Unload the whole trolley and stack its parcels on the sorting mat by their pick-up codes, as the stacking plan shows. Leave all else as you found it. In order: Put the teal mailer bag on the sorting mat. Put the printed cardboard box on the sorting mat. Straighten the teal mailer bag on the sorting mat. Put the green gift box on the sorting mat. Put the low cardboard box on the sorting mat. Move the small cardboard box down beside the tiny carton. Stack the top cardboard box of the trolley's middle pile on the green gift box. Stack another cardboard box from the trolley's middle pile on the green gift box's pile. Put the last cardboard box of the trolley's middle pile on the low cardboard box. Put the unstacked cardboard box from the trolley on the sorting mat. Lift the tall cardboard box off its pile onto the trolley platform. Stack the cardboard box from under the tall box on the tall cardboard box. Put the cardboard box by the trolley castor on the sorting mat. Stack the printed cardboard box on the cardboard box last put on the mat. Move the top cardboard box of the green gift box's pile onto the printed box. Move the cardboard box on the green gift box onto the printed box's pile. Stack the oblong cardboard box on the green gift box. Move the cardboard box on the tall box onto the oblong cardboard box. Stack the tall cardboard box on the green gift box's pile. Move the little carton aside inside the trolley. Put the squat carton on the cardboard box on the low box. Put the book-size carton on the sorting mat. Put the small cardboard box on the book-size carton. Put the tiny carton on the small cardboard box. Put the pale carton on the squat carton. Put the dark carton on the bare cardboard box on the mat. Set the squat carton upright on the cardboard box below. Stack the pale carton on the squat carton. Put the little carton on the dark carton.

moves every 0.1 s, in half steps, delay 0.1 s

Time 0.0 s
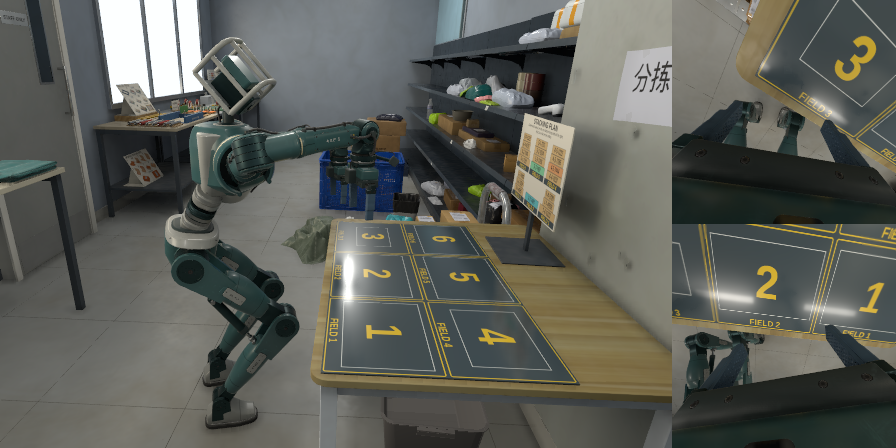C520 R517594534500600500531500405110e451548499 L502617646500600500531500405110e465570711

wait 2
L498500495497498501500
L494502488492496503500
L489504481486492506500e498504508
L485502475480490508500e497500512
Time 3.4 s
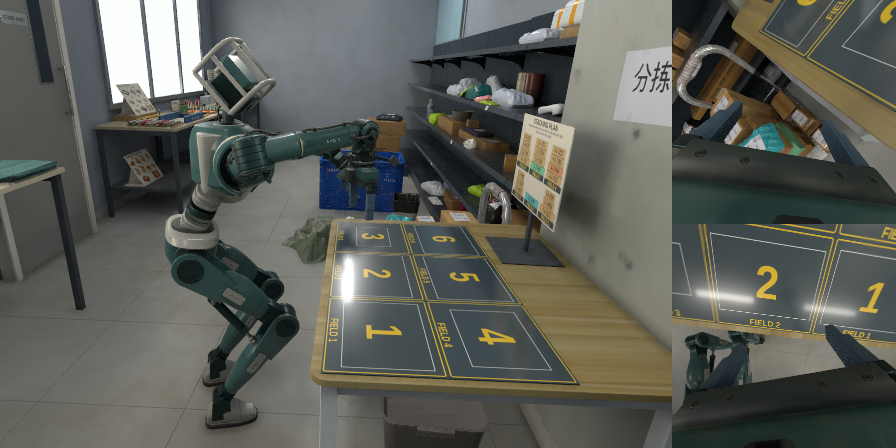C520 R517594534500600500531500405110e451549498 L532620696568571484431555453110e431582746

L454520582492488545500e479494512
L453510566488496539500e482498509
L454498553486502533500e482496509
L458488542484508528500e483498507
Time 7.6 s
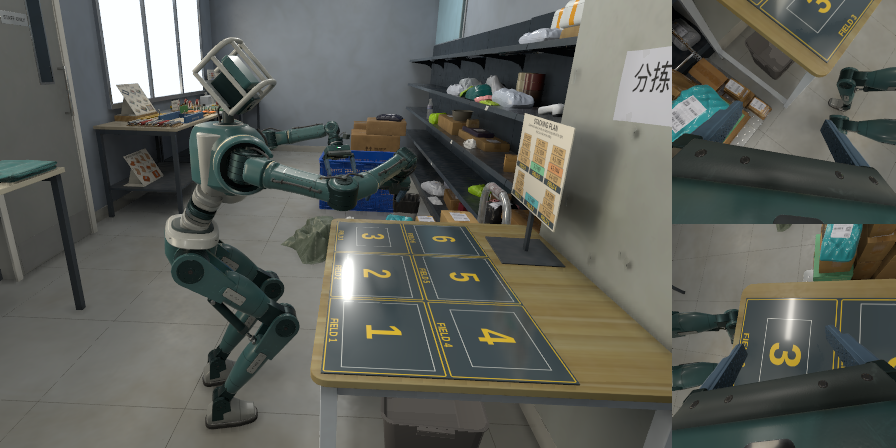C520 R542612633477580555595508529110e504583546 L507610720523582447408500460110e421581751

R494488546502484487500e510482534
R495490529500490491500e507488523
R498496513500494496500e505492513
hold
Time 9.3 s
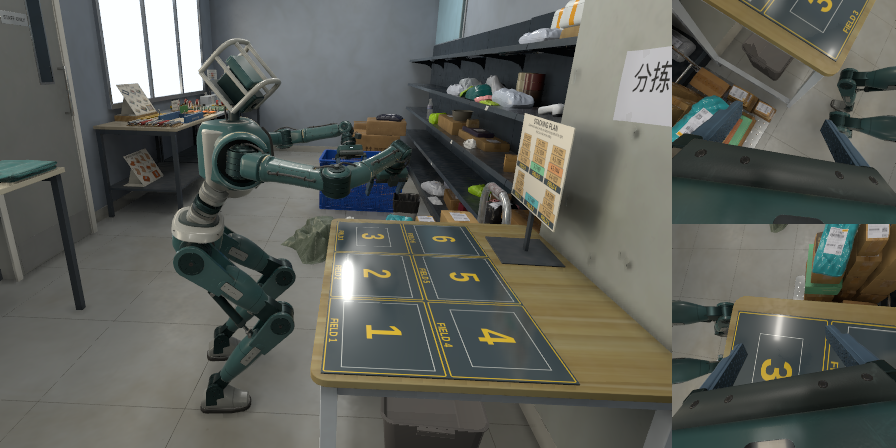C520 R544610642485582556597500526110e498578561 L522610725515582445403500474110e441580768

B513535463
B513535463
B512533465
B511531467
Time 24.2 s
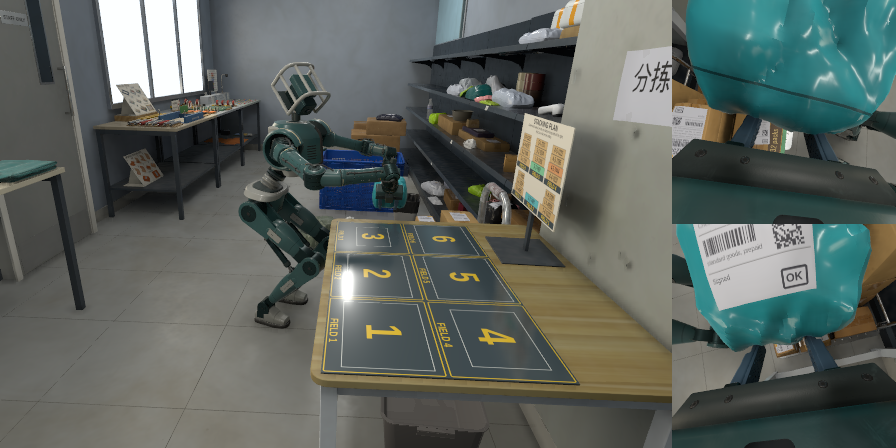C520 R555641698505582556600500492055e478600662 L560641757496582443400501508055e545604861

R473462440502492501500 L456460434499494502500
R476468453500494500500 L463468447498494499500
R481474466501496498500 L474476461
R487484481 L485484475
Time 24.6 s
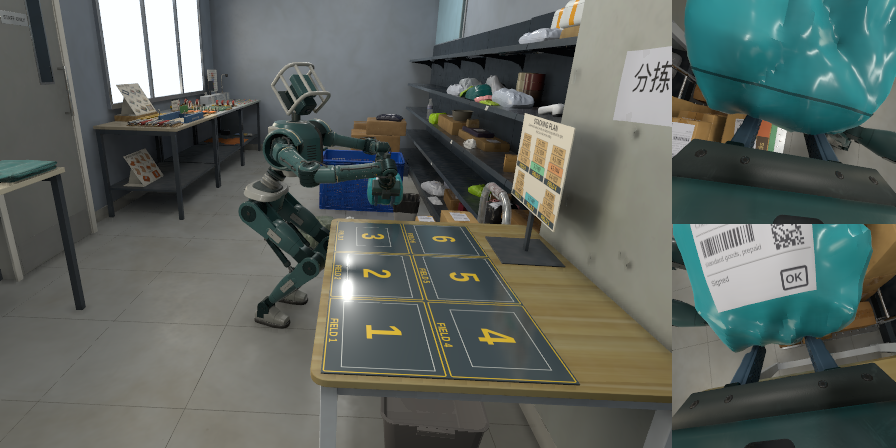C520 R550634687503582557600500496055e474597659 L552634746498582443400500504055e548601852

R495492493 L495490487
hold
hold
hold
B499499498
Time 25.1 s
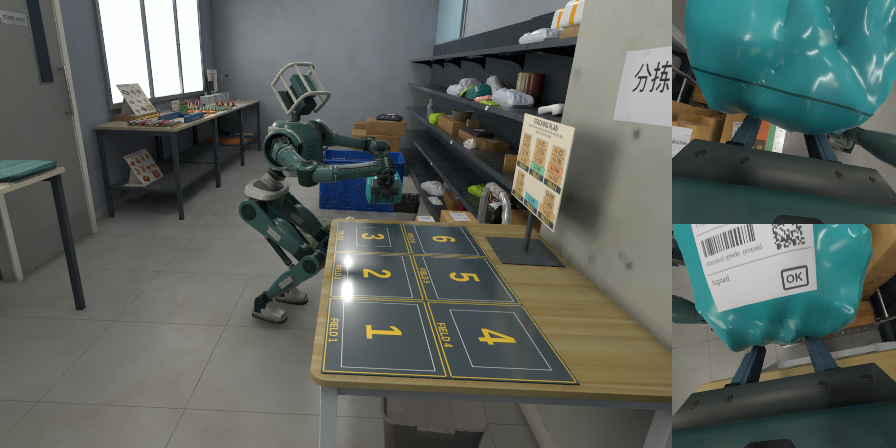C520 R549634686503582557600500496055e473597659 L552634745498582443400500504055e548601850

B496495490
B492489478
B487483465
B482478454
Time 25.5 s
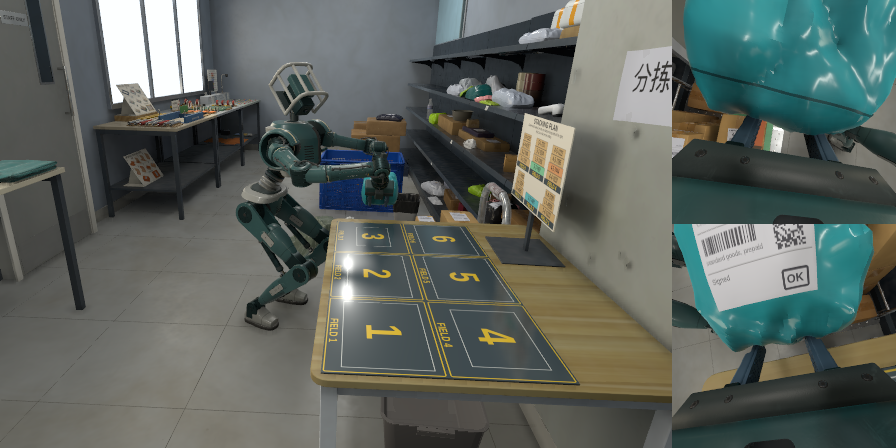C520 R542634679505582557600500491055e467597656 L546634738495582443400500509055e548601845

B478473445
B475470438
B473468433
B472467431
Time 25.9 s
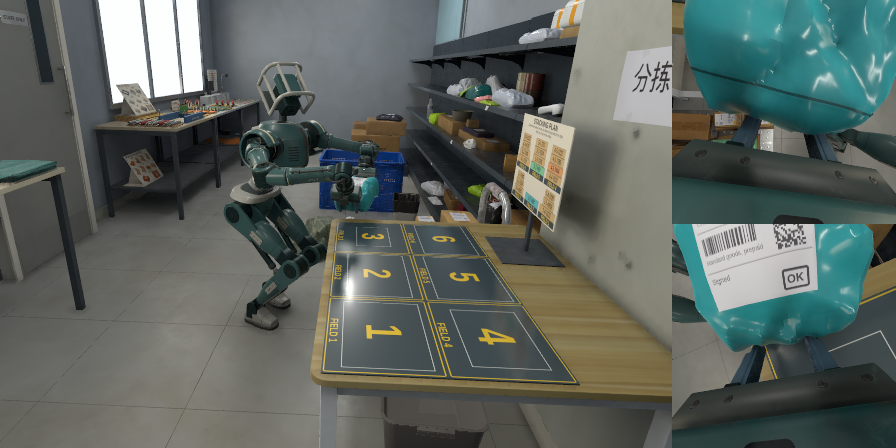C520 R503634652516582555596500472055e422597645 L519634709484582445404500528055e541601812

B472467430
B473468432
B475470437
B477473443
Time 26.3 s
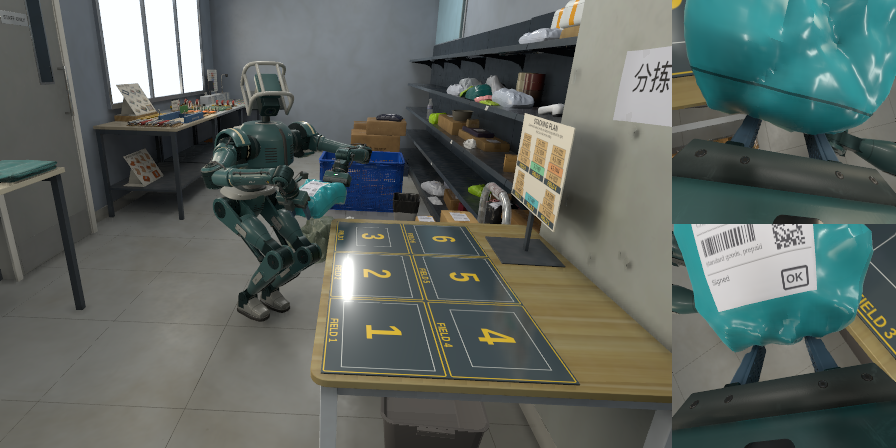C520 R458634633527582550588500452055e378597643 L486634686473582450412500548055e529601782

R501498503 B481477452
B485481461
R505498503502498501500 B489487472
B494493484
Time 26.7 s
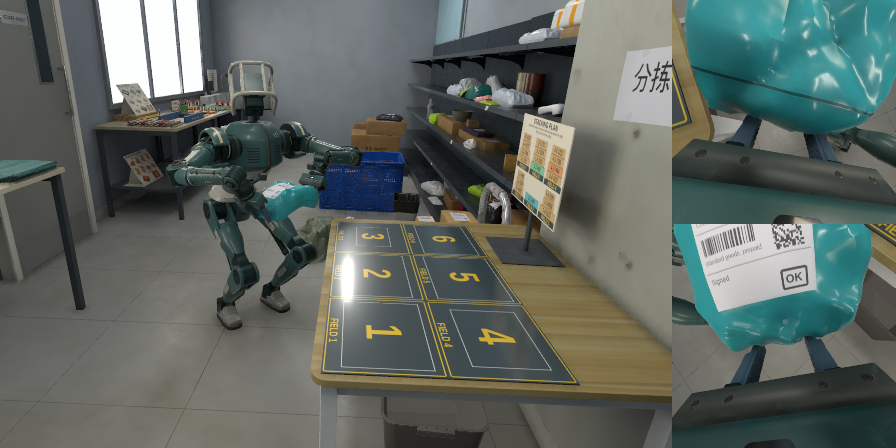C520 R430634627533582547582500442055e352597646 L464634676467582454419500558055e518601766

R505498504 B500497495
B508496500
B516491501
B523485500
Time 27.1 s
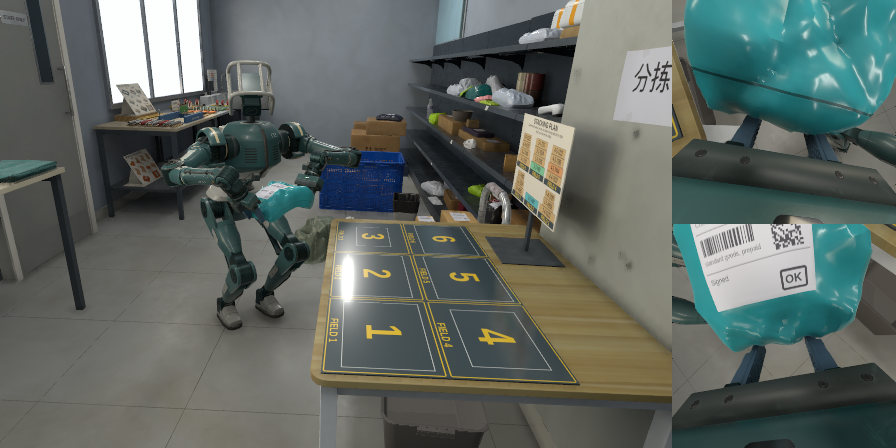C520 R429634623533582547581500442055e351597643 L463633672467582454419500559055e518601762

B531479500
B538475500
L499500497 B545472500
B549469500
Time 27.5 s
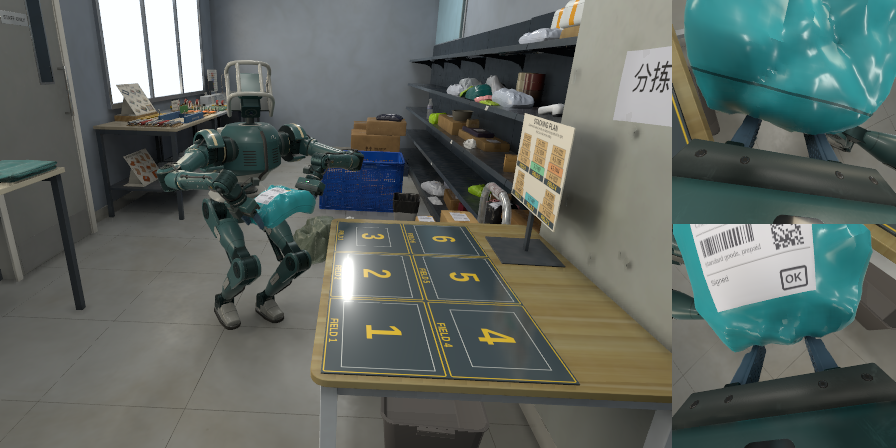C520 R431634604533582547581500442055e353597624 L465634652467582454419500559055e521601742

B552467500
B555465501
B557464501
B557464500
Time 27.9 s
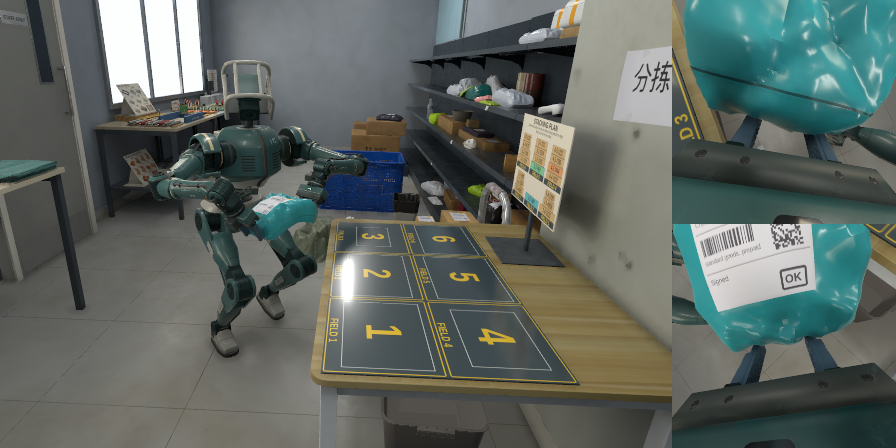C520 R435634576533582547581501442055e357597595 L469634624467582454419500559055e524601714

B556465500
B553466500
B551468500
B545472500
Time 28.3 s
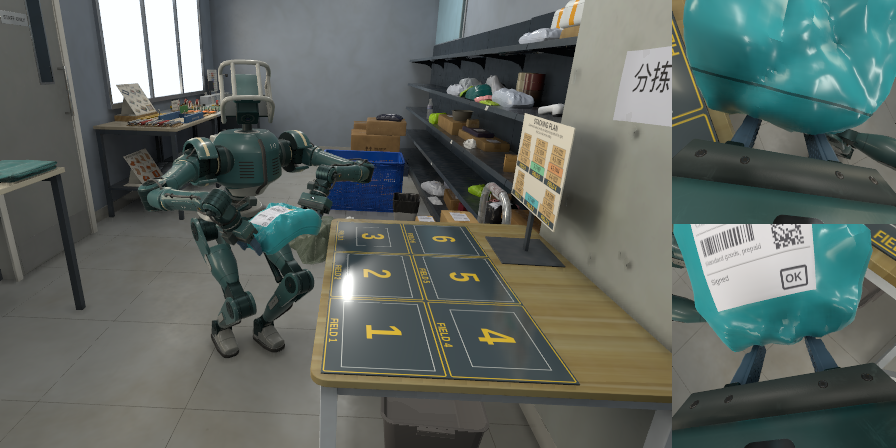C520 R438634551533582547581501442055e360597574 L472634599467582454419500559055e527601693

B540475500
B533479500
B525484500
B517489500
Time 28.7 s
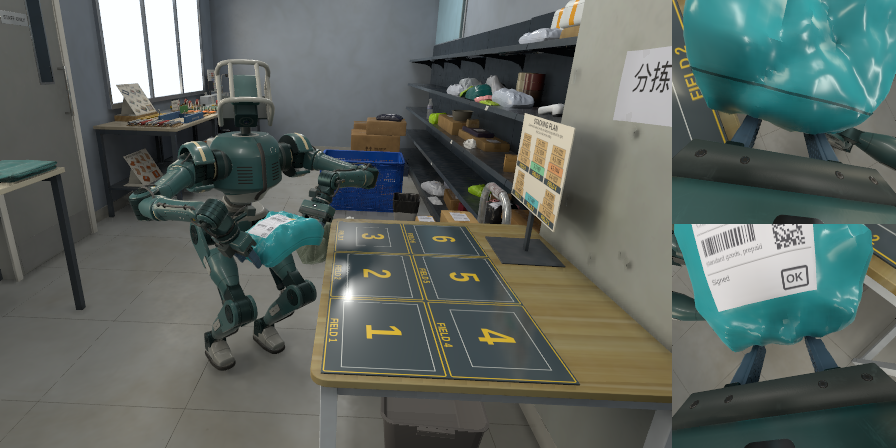C520 R441634530533582547581501442055e363597550 L475634579467582454419500559055e530601669

B509494500
B504497504
B506495513
B514490526
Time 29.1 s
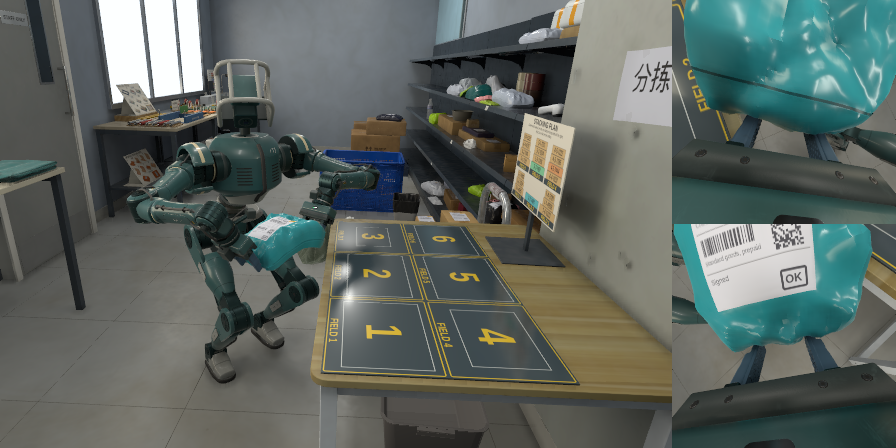C520 R443633527532582547582500443055e366597545 L477634576468582453418500557055e531601667

B522484539
B528479551
B533476560
B537474567
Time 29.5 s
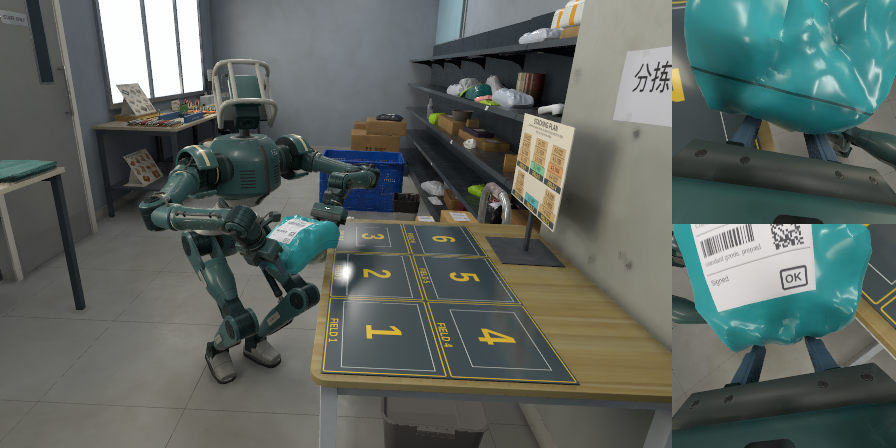C520 R465634519525582551590500456055e386597526 L491634573475582449410501545055e531601671

B540472572
B540472573
B540472573
B538474568
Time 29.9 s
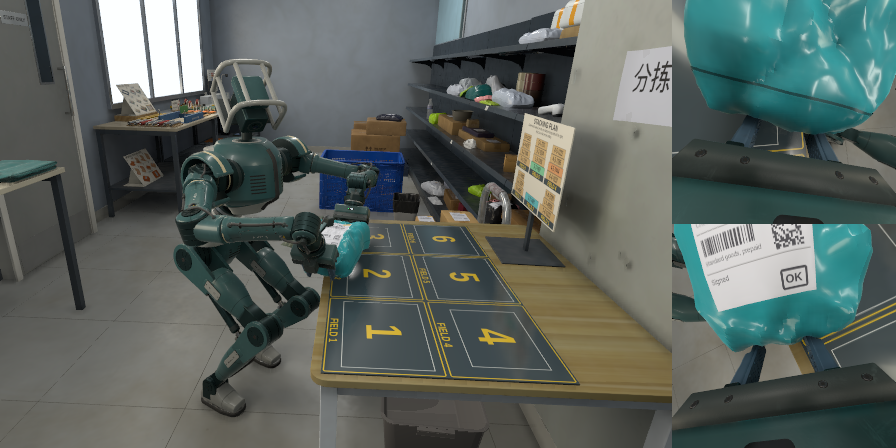C520 R496634515514582555597501474055e412597508 L511634572485582445404500526055e531601675

B535476563
B530479555
B523483544
L499496497 B516488531
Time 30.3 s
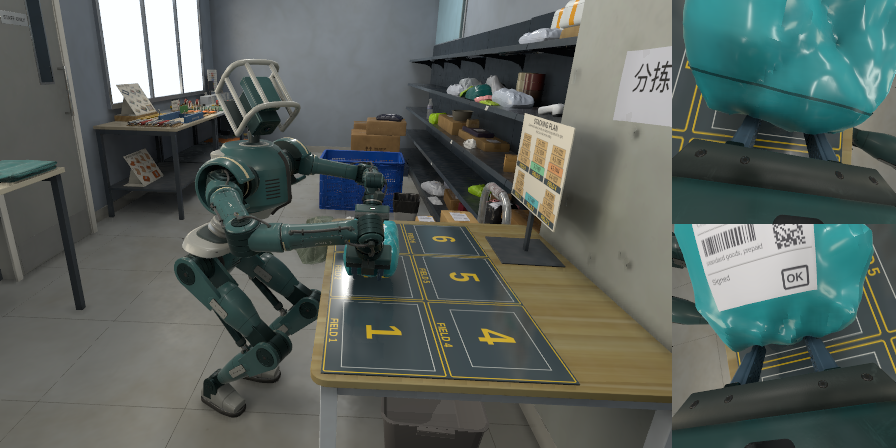C520 R525634516504582557600501492055e445597493 L529634575495582443400500508055e530601680

B509492518
hold
hold
hold
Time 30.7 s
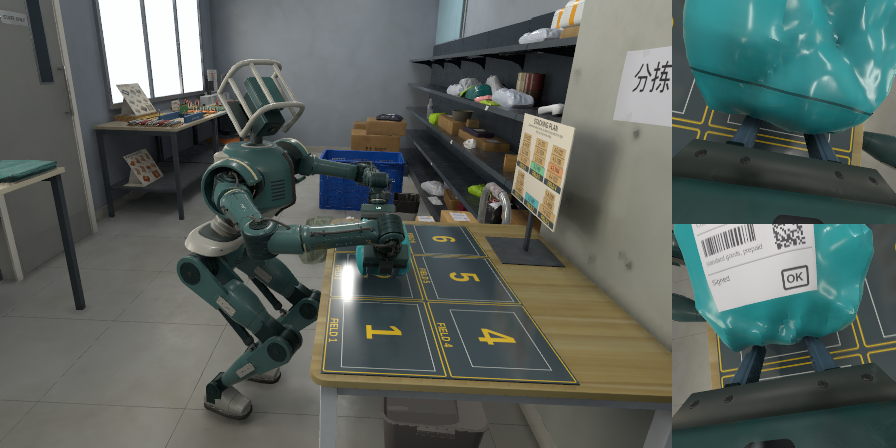C520 R532634516501582557600501497055e456597490 L533634576498582443400500504055e529601681

hold
hold
R502504505 L503504499
R504512506 L504512500
R504518506 L504518502
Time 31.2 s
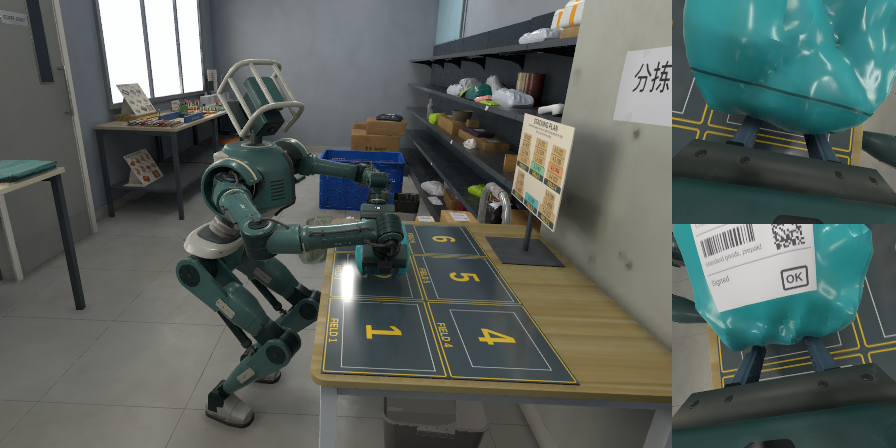C520 R532635517501582557600501497055e456597490 L533635576498582443400500504055e529602682

R502522505 L504522502
R500522504501500498500 L502524501
R500522504 L501524498
R501520503 L501518498
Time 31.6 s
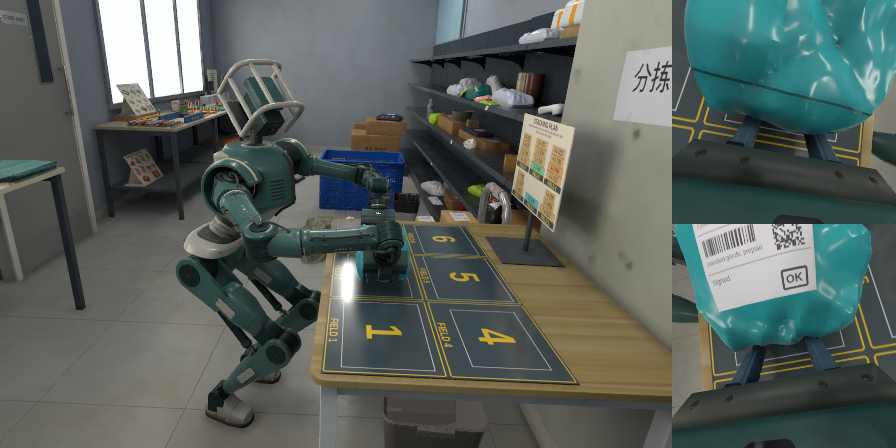C520 R532640517502582557600500496055e456599490 L534640577498582443400500504055e528604682

R503516504 L501516498
R500512504 L501512498
R500506504 L501508498
hold
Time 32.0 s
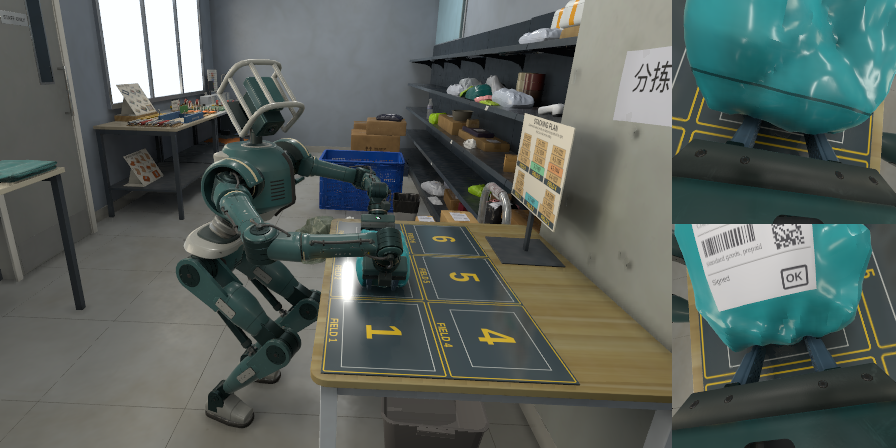C520 R532643517502582557600500496055e456601491 L534643577498582443400500504055e528606683

hold
hold
R500498491500500500537 L502498510500500500537
R501498476 L501498525
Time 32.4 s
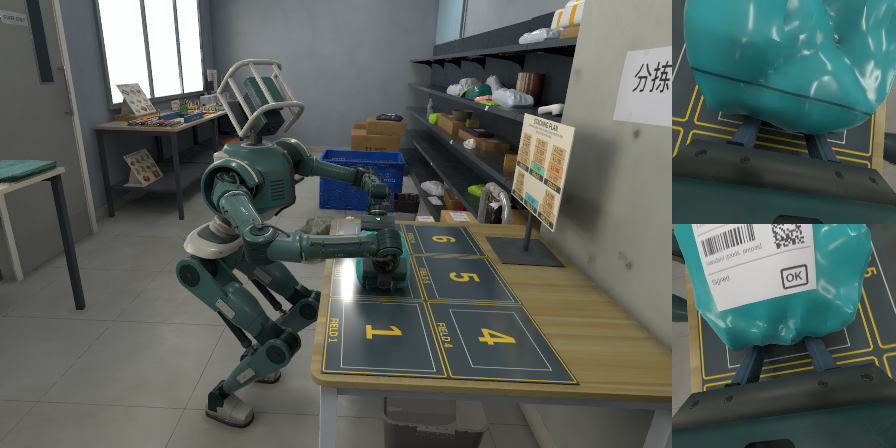C520 R532643517502582557600500496055e456601491 L534643577498582443400500504055e528606683

R500498462 L501498540
R498498453 L501498549
R498498453 L503498548
R499496462 L503496539
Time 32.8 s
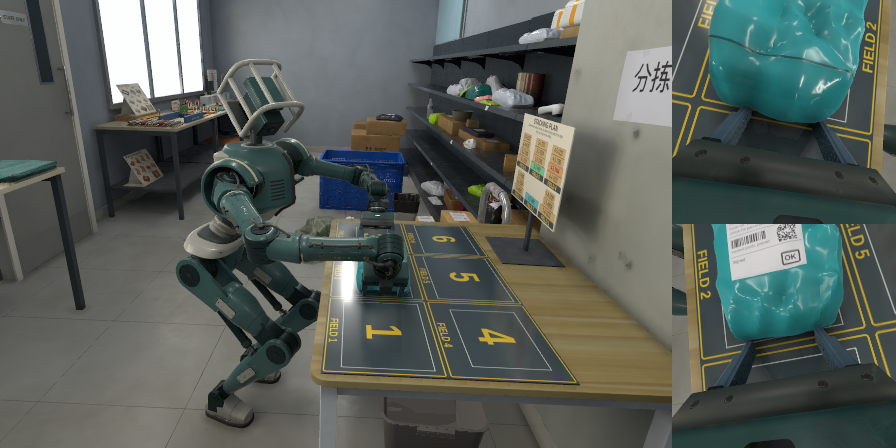C520 R532643507502582557600500496091e457600491 L534643587498582443400500504092e525606693

R500486478 L502486523
R500472491 L501474507
R501452498 L500460500
R498436499e502472496 L500452500
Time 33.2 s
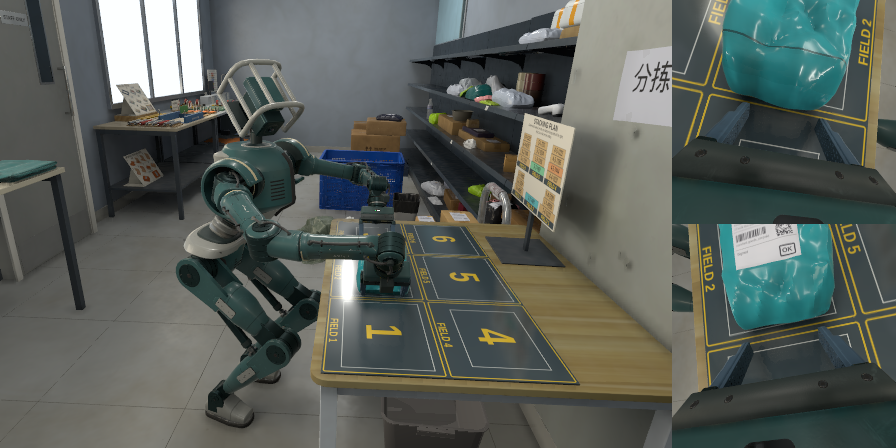C520 R532637504502582557600500496092e458597491 L534638590498582443400500504092e525603695

R498428499e502464496 L500458500
R500432500 L501474498
R499448502 L501496498
R500464500 L500508500
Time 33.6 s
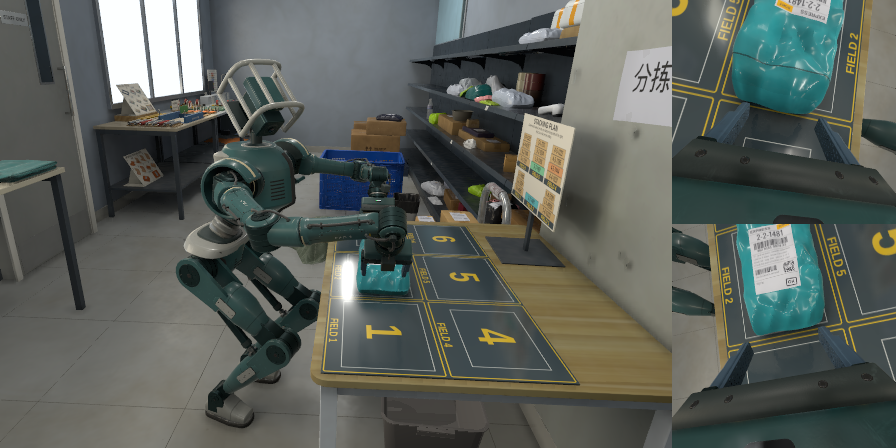C520 R532623504502582557600500496092e459591491 L534632590498582443400500504092e526601694

R500482500
L500504500
hold
R500500500
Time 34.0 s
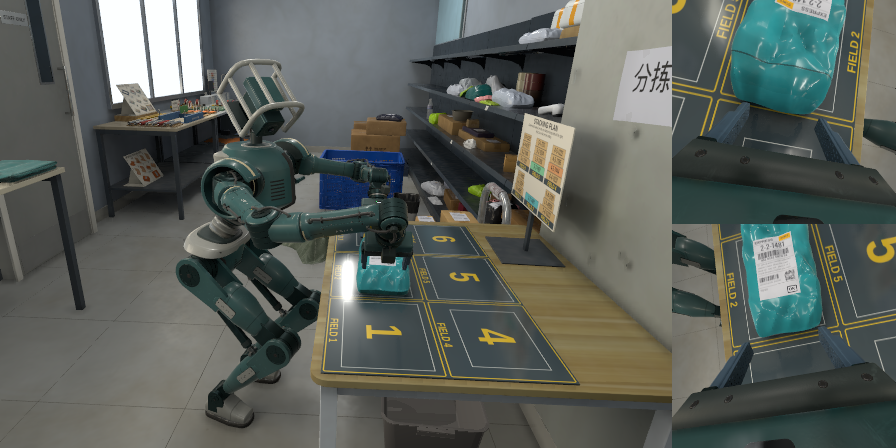C520 R532621504502582557600500496092e459590491 L534633590498582443400500504092e526601695

hold
B497502500
B492506500
B486510499
B480514499
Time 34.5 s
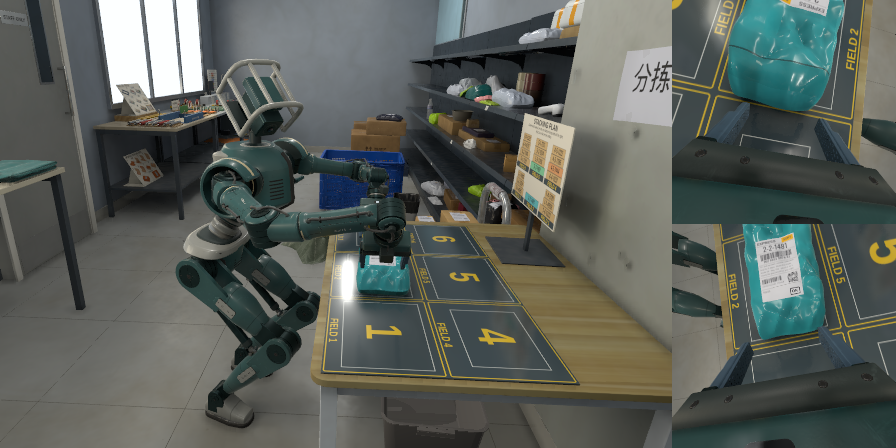C520 R529621507502582557600500496092e457590494 L532633593498582443400500504092e523601698

B475518500
B471521500
B466524499
B462527499
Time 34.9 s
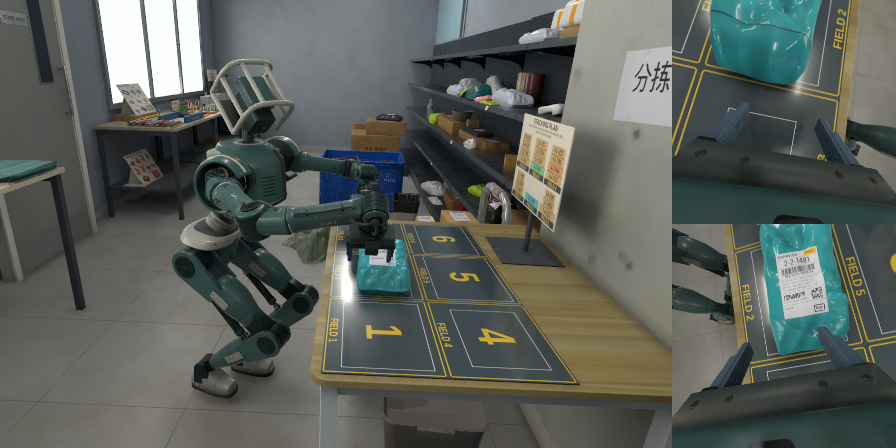C520 R520621519502582557600500496092e447590506 L523633604498582443400500504092e514601709

B457530499
B455533499
B452534499
B449536499
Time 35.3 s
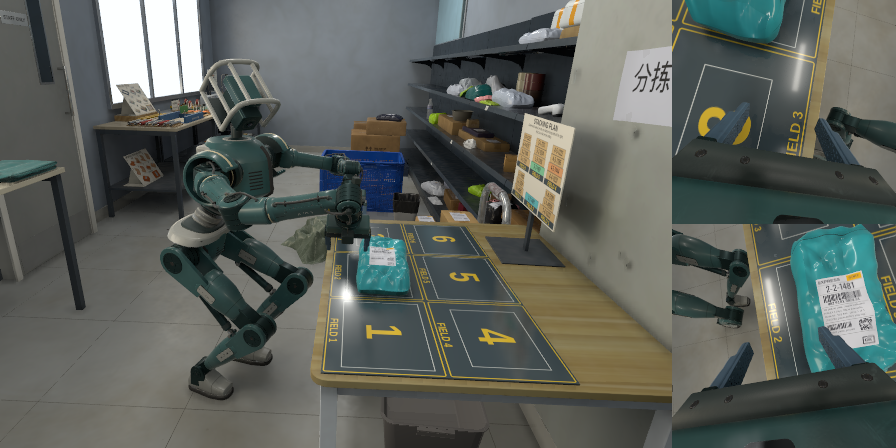C520 R507621535502582557600500496092e436590520 L510633621498582443400500504092e503601723

B448537499
B448538499
B446538499
B447538499
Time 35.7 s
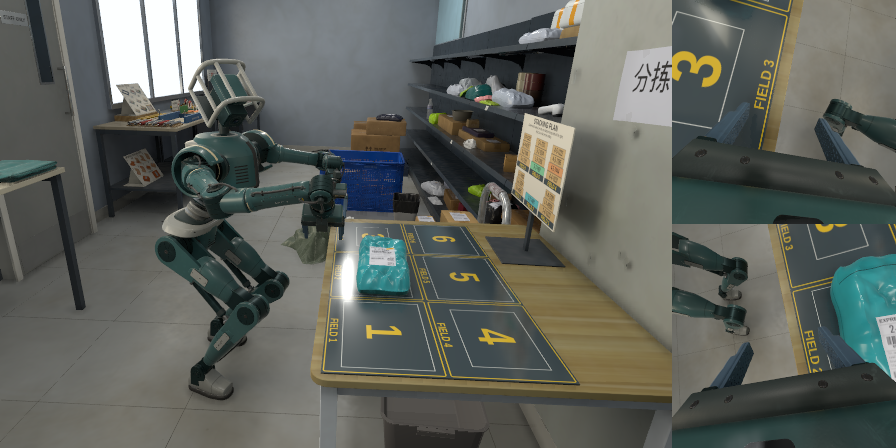C520 R489621557502582557600500496092e419590542 L493633643498582443400500505092e487601745

L500500500 B447538499
B450536499
B451535499
B453533499
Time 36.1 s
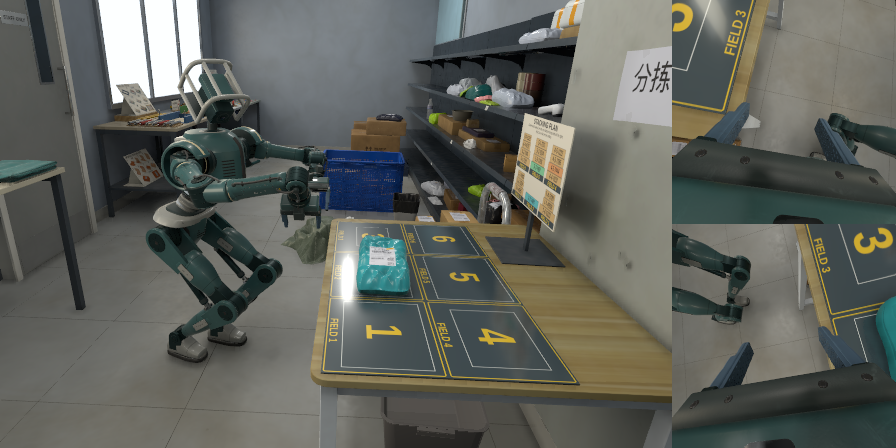C520 R472621579502582557600500495092e401590564 L475633665497582443400500505092e470601767

B457530499
B461528499
B465526499
B469522499
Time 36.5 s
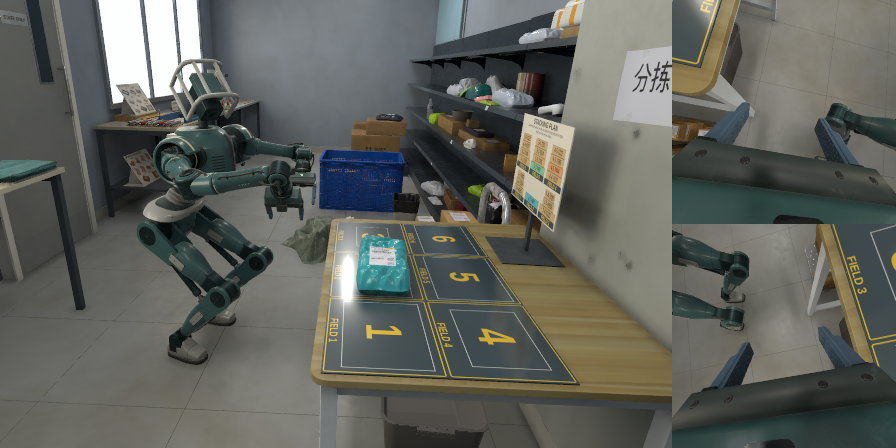C520 R458621597503582557600500495092e386590583 L462633683497582443400500505092e456601786

B473519499
B479515499
B484511500
B490507500
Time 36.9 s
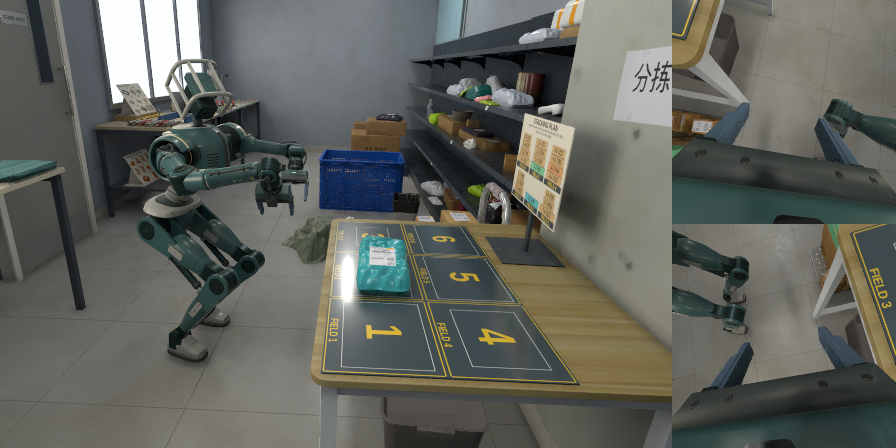C520 R449621608503582557600500495092e376590596 L453633694497582443400500506092e446601799

B495504500
B501503501
B507505503
B513509505
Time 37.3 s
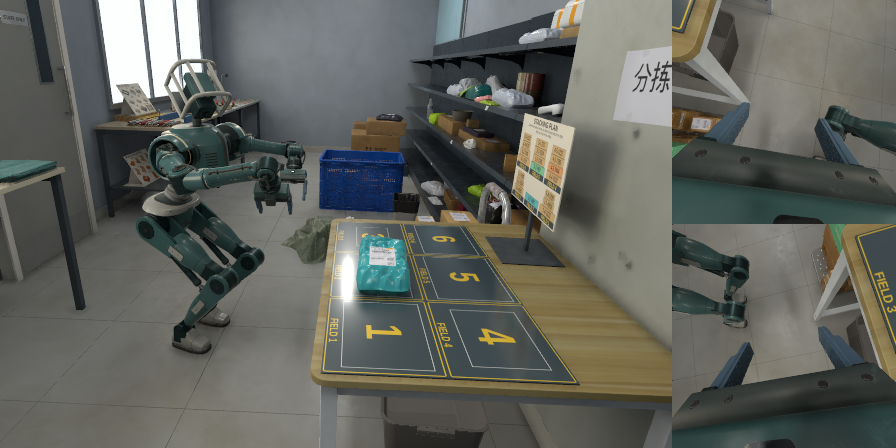C520 R450621610503582557600500495092e377590598 L453633696497582443400500505092e446601801

B518514507
B522519510
B526523512
B531527513
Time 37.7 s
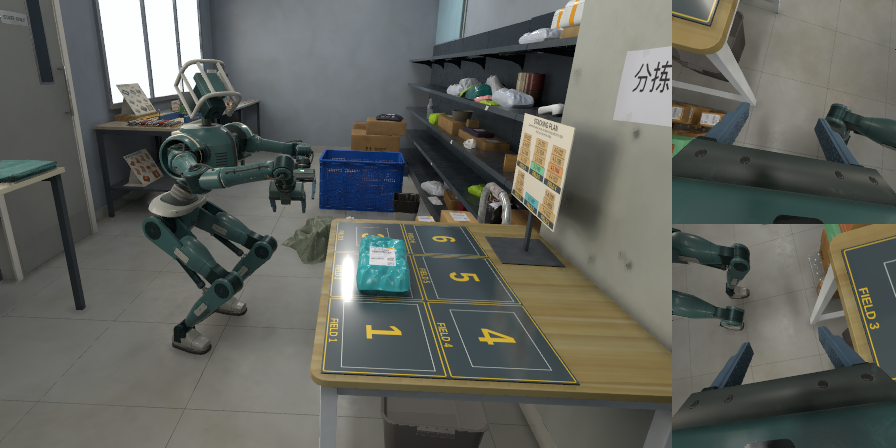C520 R462621616501582557600500497092e387590602 L464633702499582443400500503092e452601806

B535530515
B538532516
B541534517
B543536518
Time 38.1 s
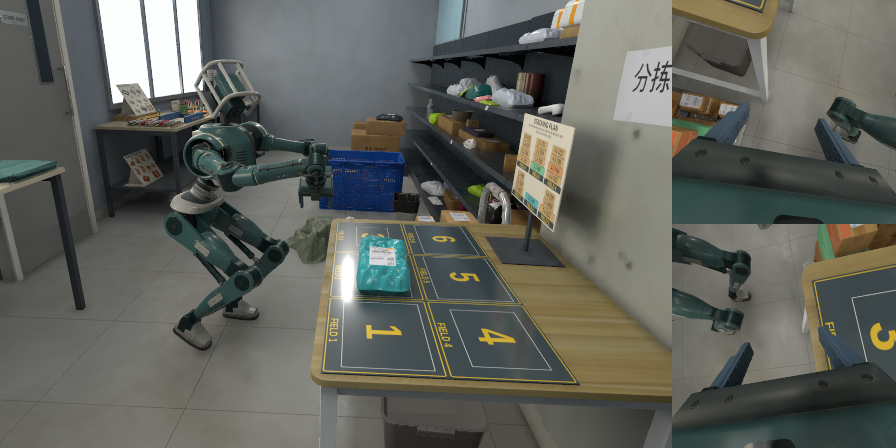C520 R489621632498582557600500503092e418590615 L486633718502582443400500498092e471601822

B544537519
B544538520
B544538520
B544538519
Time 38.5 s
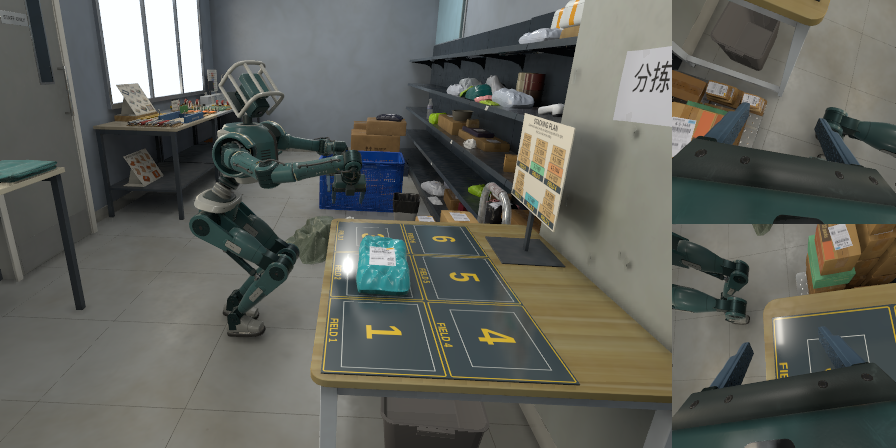C520 R518621652495582557600500509092e448590630 L510633737505582443400500492092e488601840

B544537518
B542535518
B539533517
B536531516
